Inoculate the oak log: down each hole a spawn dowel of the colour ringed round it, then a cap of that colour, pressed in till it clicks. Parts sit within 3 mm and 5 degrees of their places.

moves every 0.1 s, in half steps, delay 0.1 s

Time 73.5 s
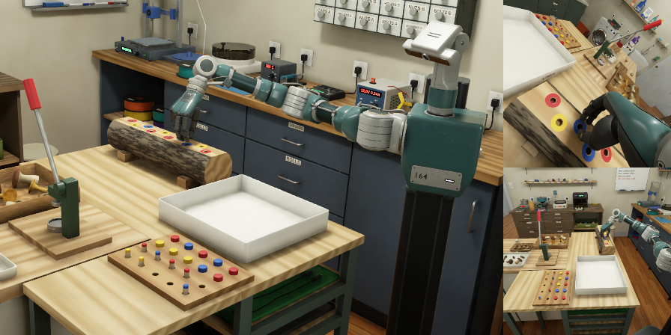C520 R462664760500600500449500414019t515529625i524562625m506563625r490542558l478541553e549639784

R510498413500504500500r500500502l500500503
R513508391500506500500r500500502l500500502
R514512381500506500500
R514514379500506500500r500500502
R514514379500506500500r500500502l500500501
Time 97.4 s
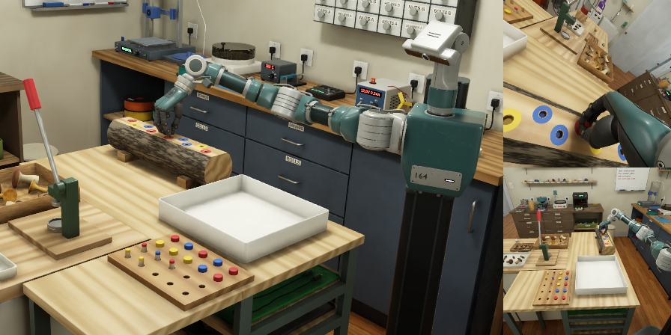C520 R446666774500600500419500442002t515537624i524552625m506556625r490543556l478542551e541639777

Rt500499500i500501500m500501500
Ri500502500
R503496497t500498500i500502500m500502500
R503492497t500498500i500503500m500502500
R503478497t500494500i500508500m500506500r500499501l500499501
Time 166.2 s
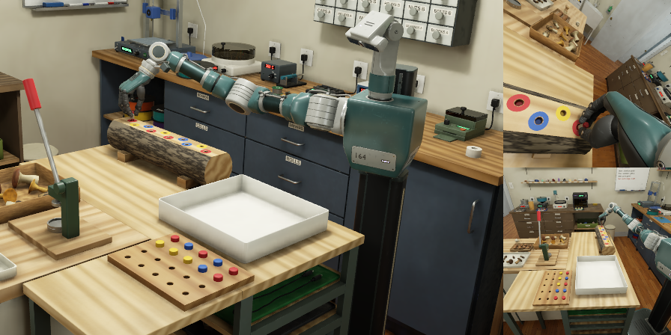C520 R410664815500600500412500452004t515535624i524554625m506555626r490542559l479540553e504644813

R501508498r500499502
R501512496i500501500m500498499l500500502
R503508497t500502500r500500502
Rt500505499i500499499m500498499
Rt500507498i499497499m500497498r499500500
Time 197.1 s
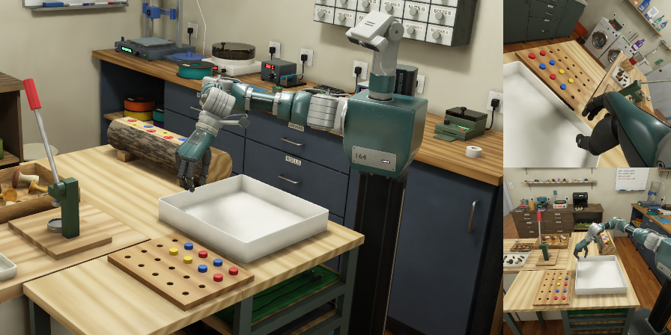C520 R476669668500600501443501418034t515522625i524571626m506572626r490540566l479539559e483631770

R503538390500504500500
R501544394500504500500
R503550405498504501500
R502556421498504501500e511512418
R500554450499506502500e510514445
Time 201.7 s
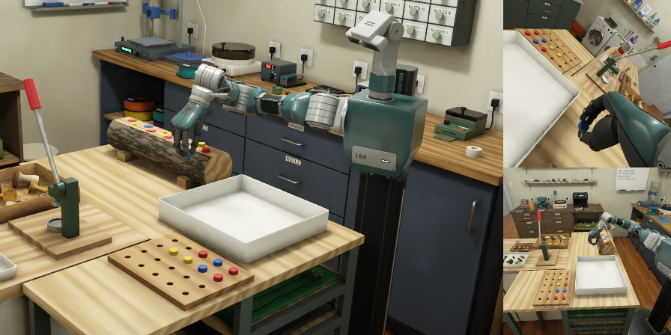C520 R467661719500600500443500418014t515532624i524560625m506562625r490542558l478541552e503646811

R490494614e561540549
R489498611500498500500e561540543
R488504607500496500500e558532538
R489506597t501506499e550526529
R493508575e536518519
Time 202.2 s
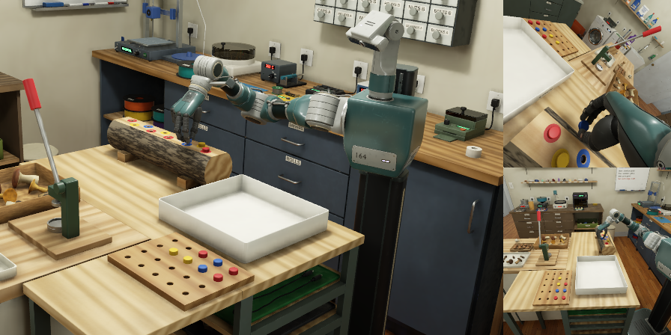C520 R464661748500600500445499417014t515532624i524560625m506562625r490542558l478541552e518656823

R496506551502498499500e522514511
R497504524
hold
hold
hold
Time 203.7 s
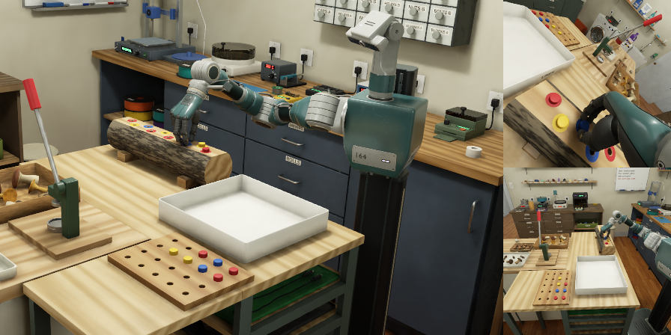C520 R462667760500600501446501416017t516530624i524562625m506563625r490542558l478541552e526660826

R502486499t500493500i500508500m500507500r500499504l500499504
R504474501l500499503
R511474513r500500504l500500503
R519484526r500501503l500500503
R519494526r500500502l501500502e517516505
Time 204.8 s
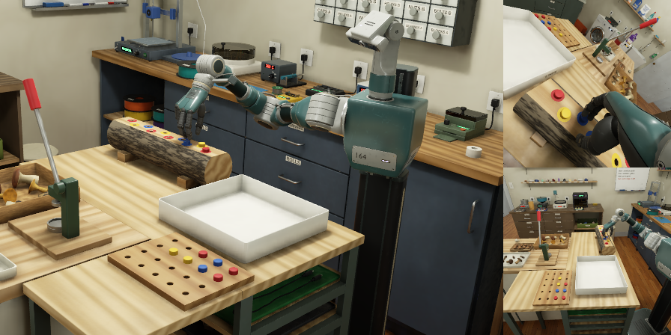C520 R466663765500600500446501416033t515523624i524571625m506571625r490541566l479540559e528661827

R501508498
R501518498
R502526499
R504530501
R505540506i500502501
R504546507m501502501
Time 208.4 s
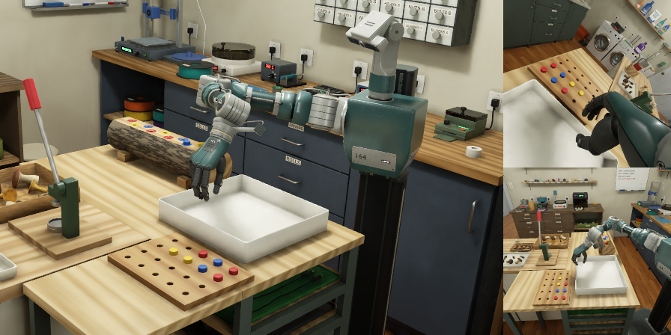C520 R487668655500600501444501417034t515523624i524572626m506572625r490540566l478539559e482628756

R526528389
R525534391
R526540395e529506398
R523548405
R519550420498502501500
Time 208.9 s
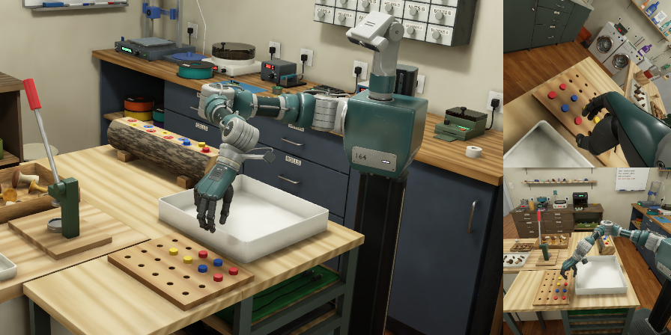C520 R493677626500600501444501417034t515523624i524572626m506572625r490540566l478539559e487628727

R513550448
R507542475
R502524492
hold
hold
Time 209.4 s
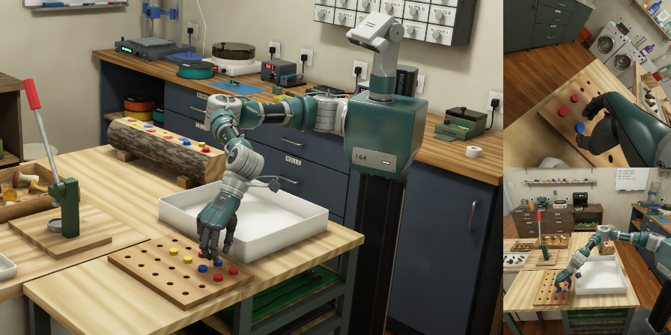C520 R495688614500600501443501418034t515522624i524572626m506572625r490540566l478539559e491633715

hold
R504500501
Rt500502500i500497500m500497500
R503508503t500504499i500497499m500498499
R505516504t500502500i500497500m500498500
R505522504t499506500i500495500m500494500
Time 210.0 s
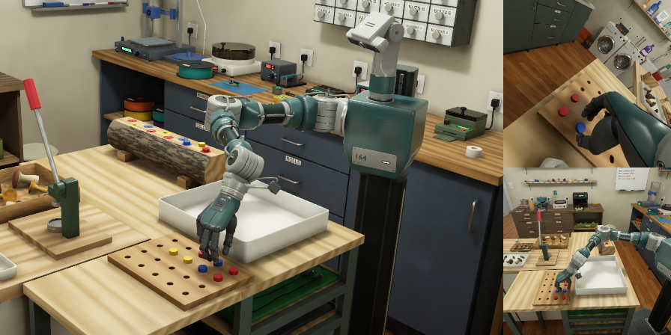C520 R496689614500600500443500418029t516525624i524569625m506570625r490540566l478539559e491633715

R504518501t499509500m500490500
R502512501t500504500i500494500m500495500
Rt500504500i500494500m500495500
Rt500501500i500499500m500499500
Rt500506498i500499499m500497499r500500498l501500498
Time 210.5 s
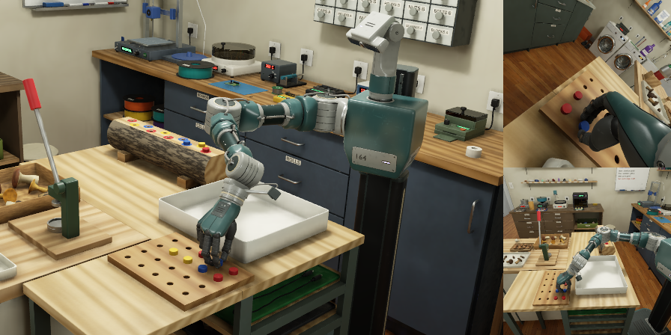C520 R496692614500600500443500418017t515531624i524562626m506562626r490540566l478539559e491635715

Rr500500497
Rt500508498i500497499m500495498l501501497
Rt500506499r500500497
Rr500500497l501500498
R501498502l500500498
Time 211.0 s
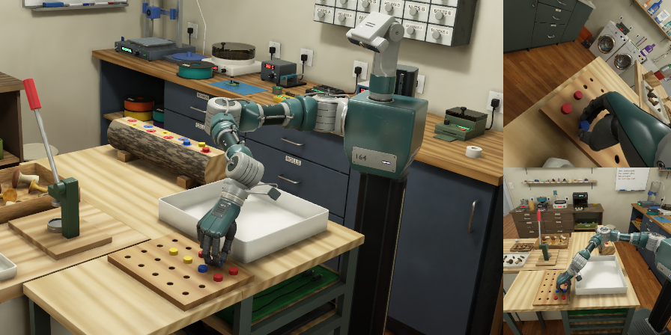C520 R496692614500600500443500418014t515532624i524561625m507562625r490540562l479540556e491635715

R502490501r500500497l500500498
R502478501
R504462501r500501498l500501498
R502450507
R495442532e487470530
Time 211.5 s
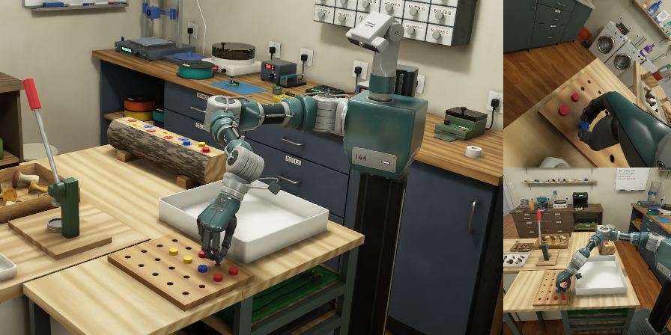C520 R496688614500600500443500418014t515532624i524561625m507562625r490541559l478540553e491633715

R486440565r500501499l500501499
R480446590
R479452602
R478458606
R476462605
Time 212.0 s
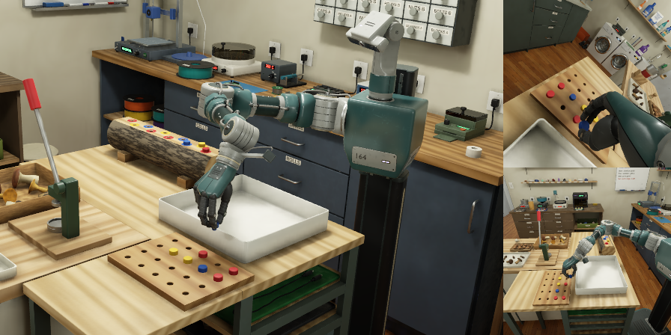C520 R491674633500600500443500418014t515532624i524561625m507562625r490542558l478541552e485628732

R477466608502498499500
R477466608e492500608
R477470610
R475470609
R475472609
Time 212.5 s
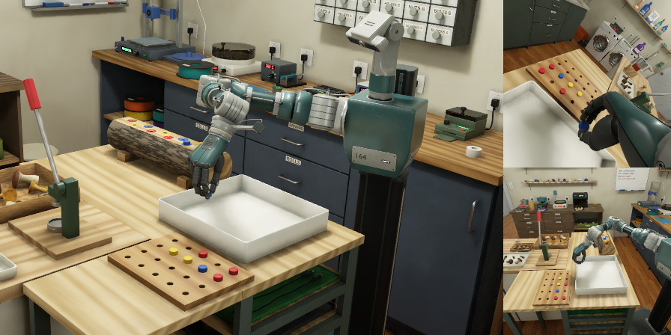C520 R485666661500600500444500417014t515532624i524561625m507562625r490542558l478541552e482628759

R475474609
R477476610500498500500
R476478612
R476480612
R474480611
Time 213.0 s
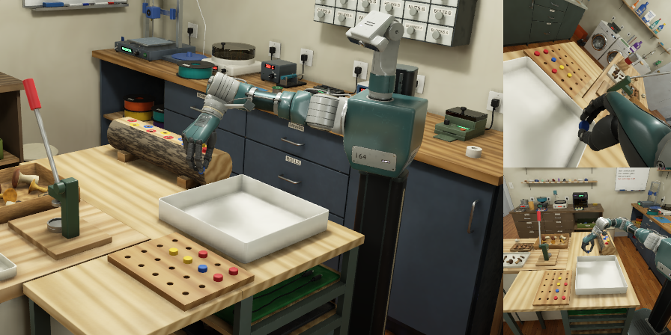C520 R478660689500600500445499417014t515532624i524561625m507562625r490542558l478541552e488635787

R475484609
R476486612e551544575
R476488612502498499500e551548567
R476490612
R474492611t499506499
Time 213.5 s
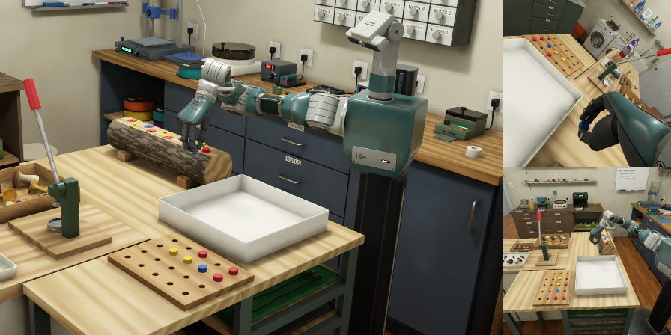C520 R471657718500600500445500416014t515532624i524561625m507562625r490542558l478541552e500645807

R474496611500500500500
R476500612e556540543
R474504611e552538536
R474508611e549534531
R475512609e548526528
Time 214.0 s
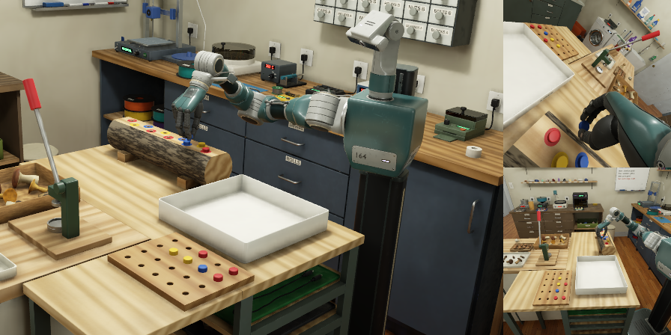C520 R465657747500600500445500416014t515532625i524560625m507562625r490542558l478541552e514655820

R477516602502498501500e543524523
R480522590e538518519
R484520570e526514512
R490516549
R495508524500500500500
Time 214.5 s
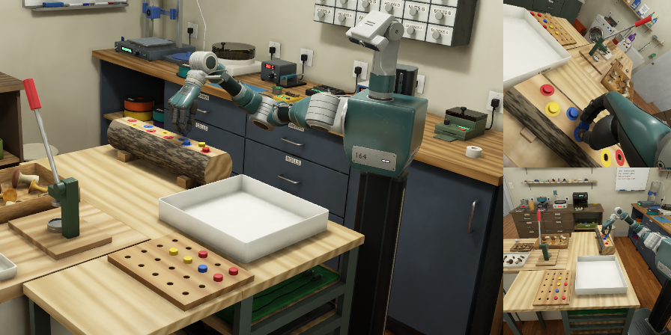C520 R459662770500600500446500416014t515532625i524560625m507562625r490542558l478541552e525661825

hold
hold
hold
hold
R497504495
R495510494
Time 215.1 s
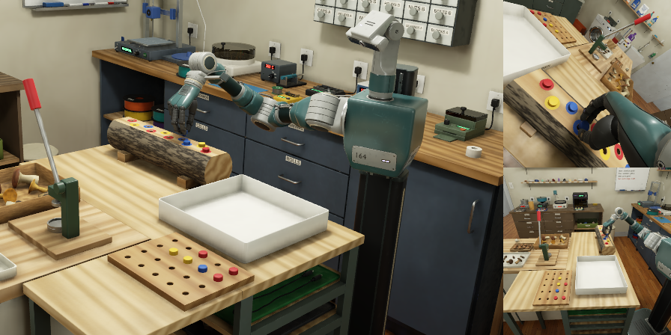C520 R459663772500600500446500416014t515532625i524560625m507562625r490542558l478541552e526662826

R495516494
R499518498
R502516499
R502514499
hold
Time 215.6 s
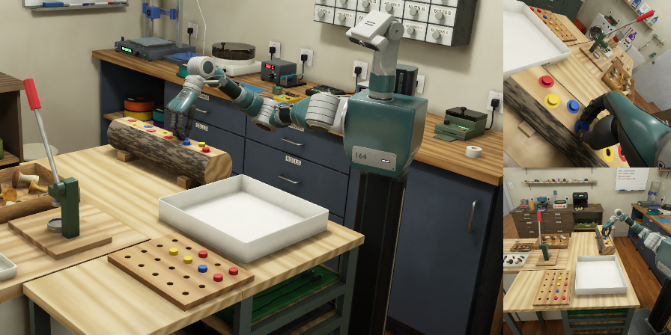C520 R458666772500600500446500416014t515532625i524560625m507562625r490542558l478541552e527662826

hold
hold
Rt499503499i500499500m500498499
R501498498t500501500i499500500m500499500
Rt500499500i500501500m500501500
Rt500498500i500502500m500502500
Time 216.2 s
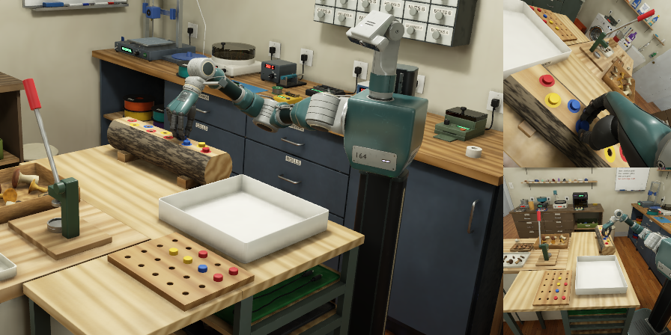C520 R458667772500600500446500416015t515531625i524560625m507562625r490542558l478541552e528663826

Rt500498500i501503500m500503500
R502496499t500497500i500503500m500503500
R503486497t500492500i500509500m500508500r500500502l500500502
R504474499m500506500
R513474514r500499506l501497504
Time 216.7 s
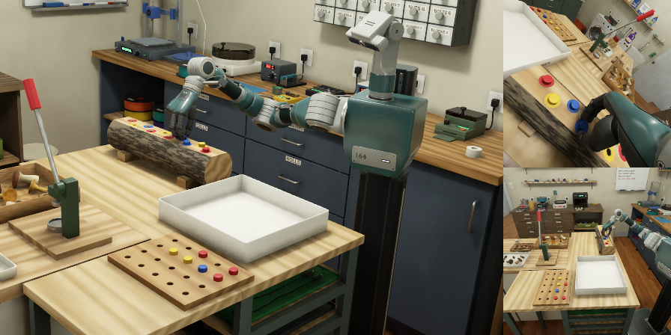C520 R458666772500600500446500416024t515527625i524565625m507567625r490542558l478541552e527662826

R519484526l500499503e510506503
R519494526r500499505l500500503
R513500514r500500502l500500503
R507502504r500500502l500500502
Rt500501500
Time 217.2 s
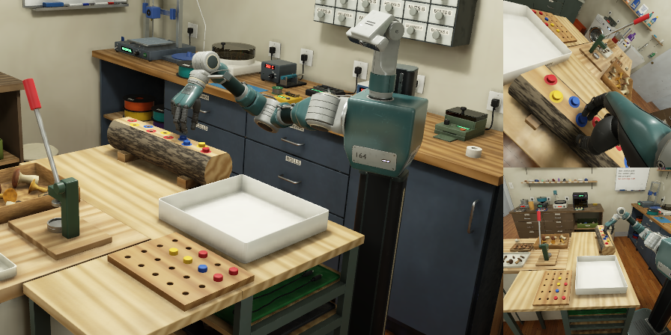C520 R461663776500600500446500416034t515522625i524571625m507571625r490541565l478540557e529663827

Rl501500501
hold
R501500498
R501508498l500499501
R502520499
R504526501
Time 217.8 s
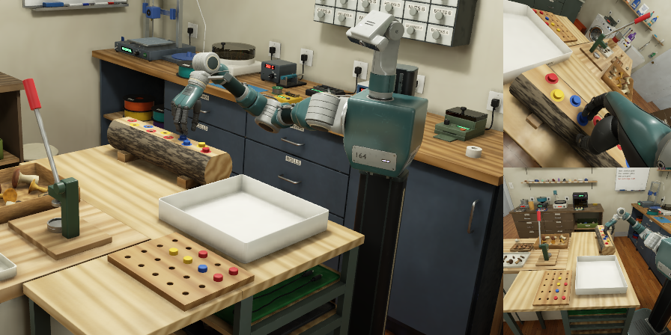C520 R461664777500600500446500416033t515523625i524571625m507571625r490541566l479539560e530663827

R503528503
R503538505i500501501m500501501
R504546507
R504548507m500502502
Ri501502502
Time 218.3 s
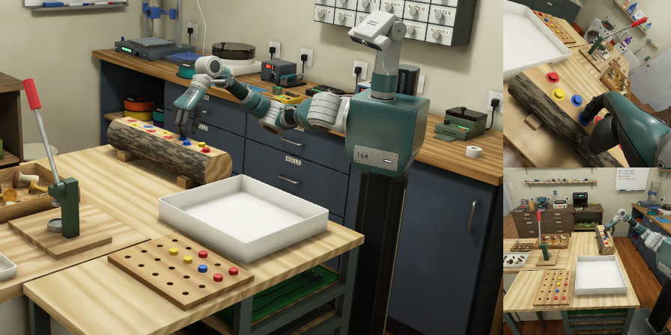C520 R462666776496600497446495416033t515523625i523570624m506570624r490541566l478539560e533665828

Ri501502503m500503503
hold
R503544505
R501532504
R498514501m500504503e488490499
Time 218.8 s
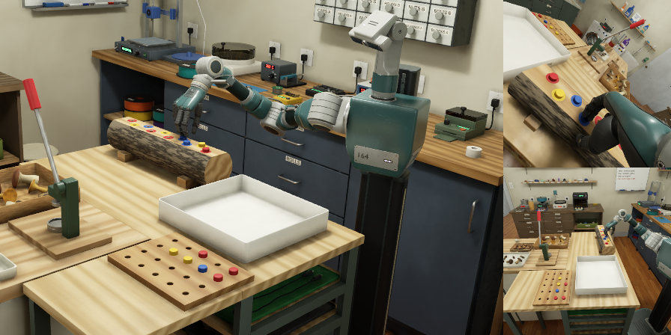C520 R462665776496600495446494416033t515523625i523571625m506571625r490541566l478539560e533666828

R498494499i502502502e480484496
R499476489m500503502
R508472452
R520476410504502499500i499499499m500499499
R525488384m500498498e459480482
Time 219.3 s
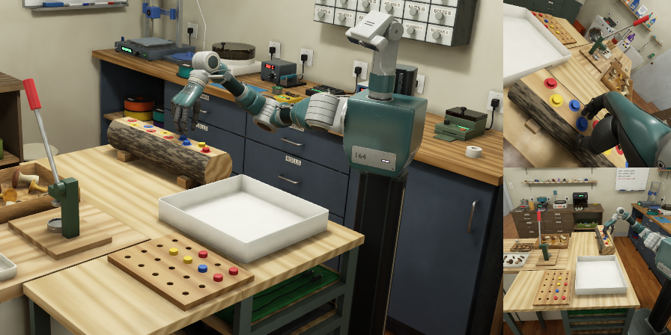C520 R462662772500600499446499416036t515523625i525573627m506574627r490541566l478539560e528663827

R523494378i499499498m500498498e454480478
R520498379500502500500e451478475
R522502381e450472473
R522504381500502500500e444468465
R522504379499502502500e441464458
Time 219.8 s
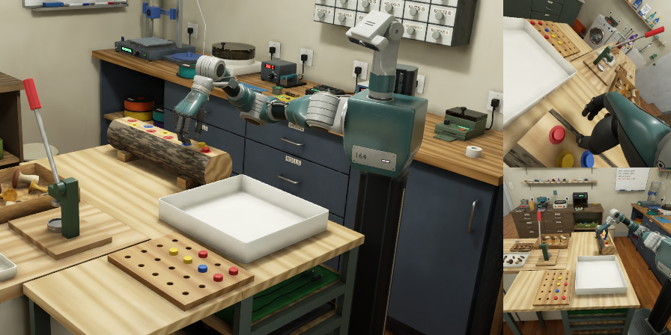C520 R467661741500600501445501417034t515523625i524571625m506572625r490541566l478539560e516656821

R522506379e439462451
R522506379498502499500e438458442
R522510381498504499500
R522510381
R524512382499502502500
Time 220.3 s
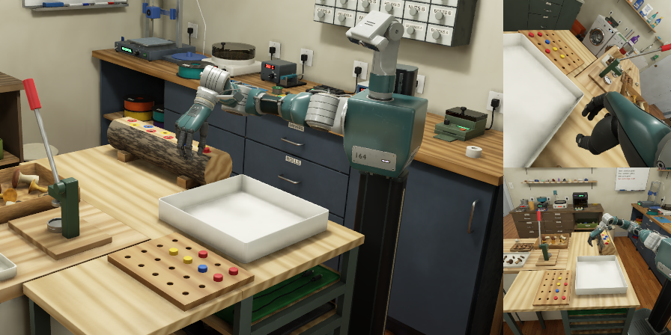C520 R472662710500600500443501418034t515523625i524572625m506572625r490541566l478539560e500645807

R523512384
R521514383499502502500
R521514383
R523516384498502499500
R523518386498504499500e475470393
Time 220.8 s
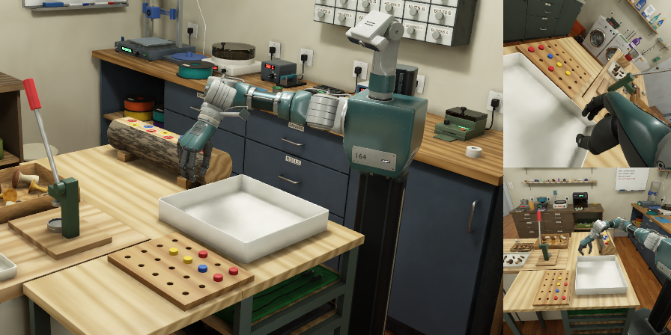C520 R476666680500600501442501419034t515523625i524572625m506572625r490541566l478539560e486634783

R523520386e483468393
R523522386499502502500
R523524386499502502500
R522530388
R522534390498502501500
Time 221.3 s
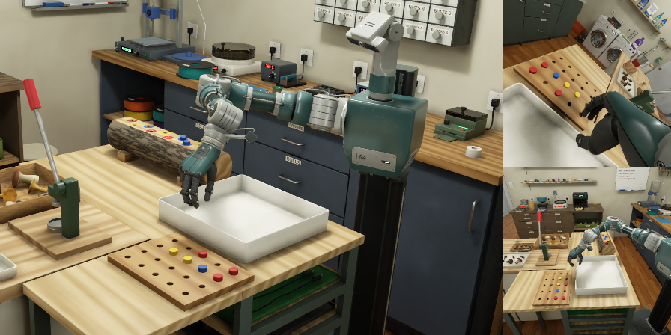C520 R481672650501600501440501420034t515523625i524572625m506572625r490541566l478539560e482627754

R522540394
R521546404498502501500
R518552418e522514417
R512550445499502502500
R506542473499504502500
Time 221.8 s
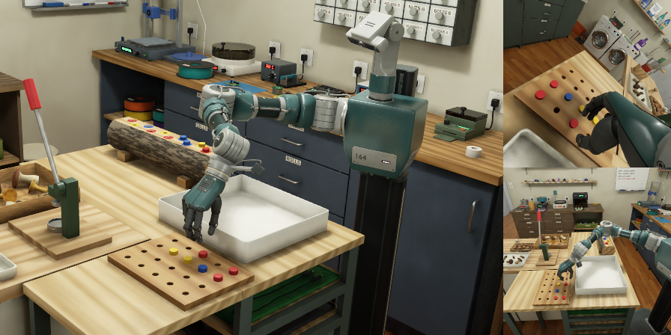C520 R486683625500600501439501421034t515523625i524572625m506572625r490541566l478539560e486629728

R502526492
hold
hold
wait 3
R503498503
R503498505
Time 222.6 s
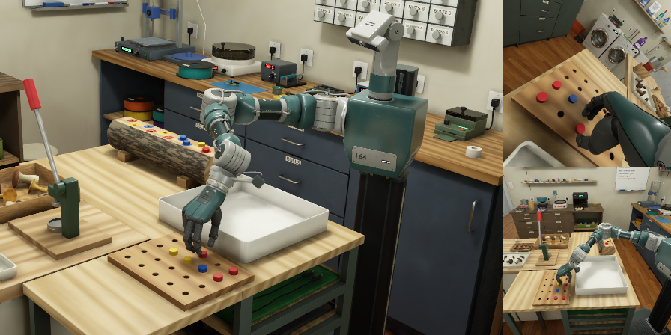C520 R486688623500600501437500422034t515523625i524572625m506572625r490541566l478539560e488631724

hold
R503498503
R504498501
hold
R504504501t500502499
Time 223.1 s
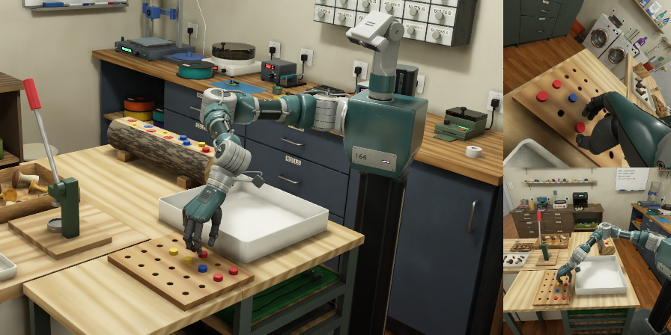C520 R486688623500600501437500422034t515523625i524572625m506572625r490541566l478539560e487631724

R504512501t500507499i500498500m500498500r500500499l500500499
R503520503t500503500i500499500r500499500
R503520503t500507500i500493500m500493500
R503516503t500503500i500489500m500490500r500500501l501500500
Rt500504500m500495500
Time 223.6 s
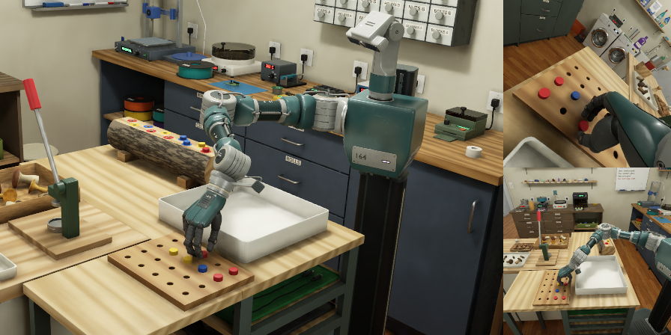C520 R486692623500600501437500422024t515529624i524568625m506567625r490540566l478539559e487632724

Rt500503500i500495500m500495500
Rt500503500i500498500m500497500
Rt500501500m500499500
Rt500505498i499497499m500498498r500500498l500501499
Rt500506498i499496499m500497498r500500497l500500497
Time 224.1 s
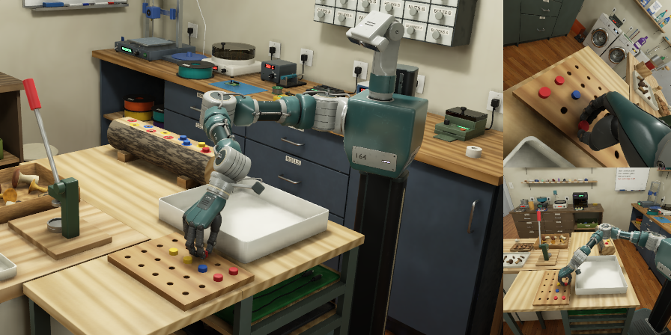C520 R486692623500600501437500422016t515531625i524561625m506562626r490540566l479539559e487633724

Rt500507498i499495499m500495499
Rr500500497l501500497
R502496501r500500497
R502486501l501501498
R504470501m500496498r500500497l500500498
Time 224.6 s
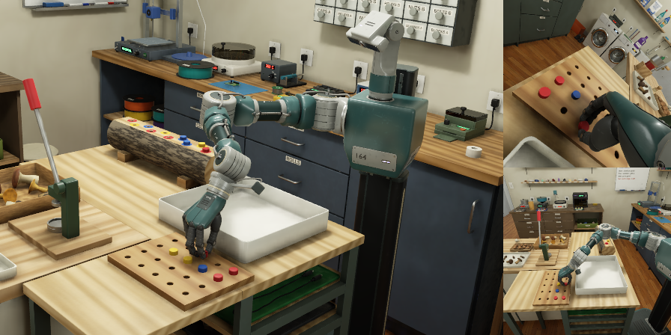C520 R486692623500600501437500422014t515531624i524559625m506561626r490540562l479539555e487633724

R504454501
R499444518r500501497l500501498
R488440549e486474550
R479444581e478476583
R475454601
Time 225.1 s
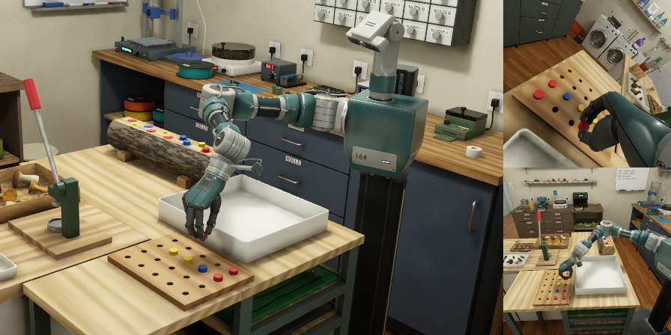C520 R484680630499600500437500422014t515531624i524559625m506561625r491541558l479541553e486628729

R473464609r499501499l500501499
R472468611
R472472611
R474476611
R472476613501500498500
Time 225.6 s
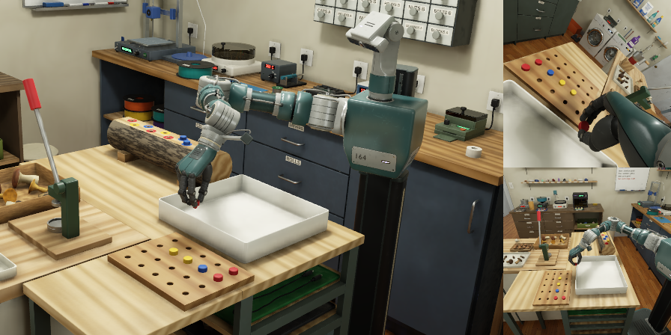C520 R477672658499600500437500422014t515531624i524559625m506561625r490542557l479542552e482628756

R472478613
R472478613
R472480613
R471482614
R471482614
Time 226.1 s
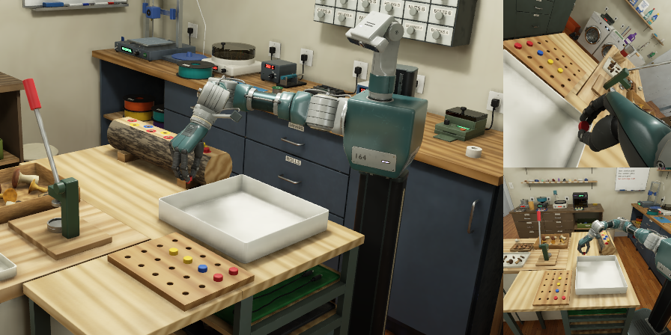C520 R469667687500600500437500422014t515531624i524559625m506561625r490542557l479542552e487635784

R474482613
R472484613
R472486613e551542569
R471486614
R472486613
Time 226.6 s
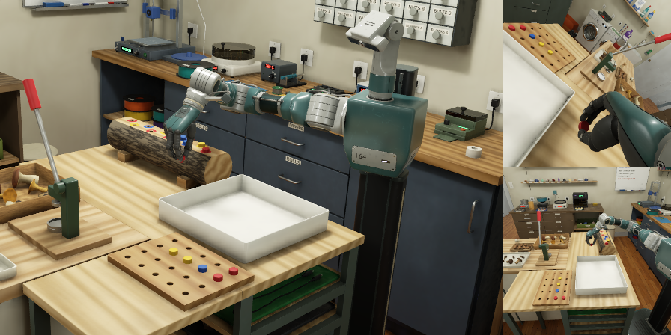C520 R462663716500600500437500422014t515531624i524559625m506561625r490542557l479542552e499644806

R471488614
R471488614e547534541
R471490614e542532533
R472492613e536526525
R472494613e535522523
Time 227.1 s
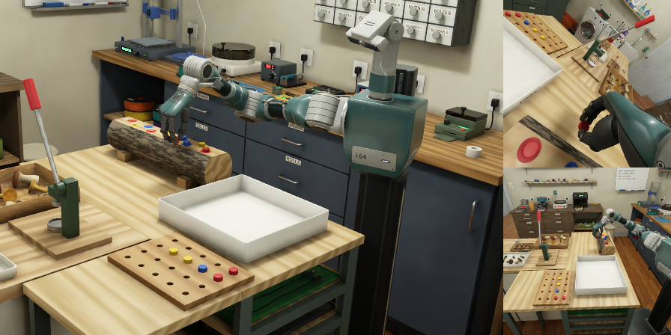C520 R454660745500600500437500422014t515531624i524559625m506561625r490542557l479542552e512654818

R473496609
R474500603
R477506585
R485512560501498498500
R491512533t502507499r500501500
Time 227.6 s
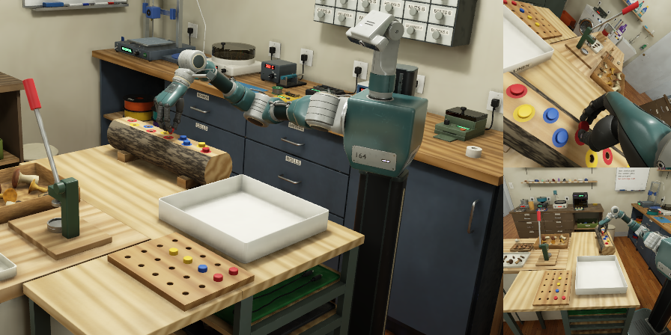C520 R447661771500600500437500422014t515531624i524559625m506561625r490542557l479542552e520657823

R497506512502500501500
hold
hold
hold
hold
hold
